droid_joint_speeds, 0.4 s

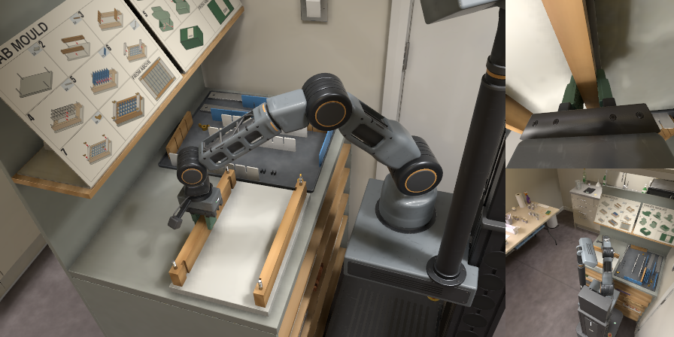R joints -28 37 81 0 62 -65, 530 249 59, 0 0 -100, 100 5 0, 24. Torso joints 439. Base. Camera 18 934 968, 34 -66 -67, -92 -37 -10

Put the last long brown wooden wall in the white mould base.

[0.00, 0.00, 0.00, 0.02, -0.01, -0.01, 0.64, 0.000, 0.000, 0.000, 0.000]
